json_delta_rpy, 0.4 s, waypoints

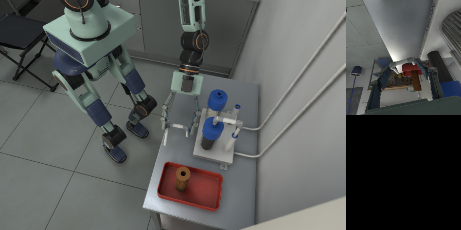R 496 -71 71, 28 -62 -74, 86 50 -9, 83. Base. Camera 691 -380 709, -31 44 -84, 79 61 2

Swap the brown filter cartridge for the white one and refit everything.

{"arm": {"position": {"x": -4.4, "y": 22.1, "z": 80.2}, "rotation": {"roll": -5.9, "pitch": 25.9, "yaw": 27.5}, "grip": 0.53}, "base": {"forward": -0.6, "left": 0.2, "turn_left": 0.0}}
